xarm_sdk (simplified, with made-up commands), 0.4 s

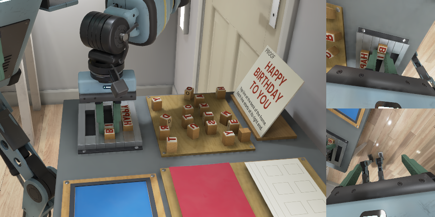R 386 -192 195, 0 0 -100, 0 -100 0, 110. L 459 52 24, 0 0 -100, -70 -72 0, 20. Base. Camera 963 -470 493, -50 71 -51, 81 59 4
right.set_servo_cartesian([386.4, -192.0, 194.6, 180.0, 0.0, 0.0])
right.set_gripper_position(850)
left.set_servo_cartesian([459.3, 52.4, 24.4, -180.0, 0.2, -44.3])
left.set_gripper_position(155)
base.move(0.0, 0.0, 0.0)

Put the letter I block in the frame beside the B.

right.set_servo_cartesian([387.0, -192.5, 194.2, 180.0, 0.0, 0.0])
left.set_servo_cartesian([460.4, 51.6, 21.6, -180.0, 0.2, -43.8])
left.set_gripper_position(248)
base.move(0.0, -0.2, 0.0)
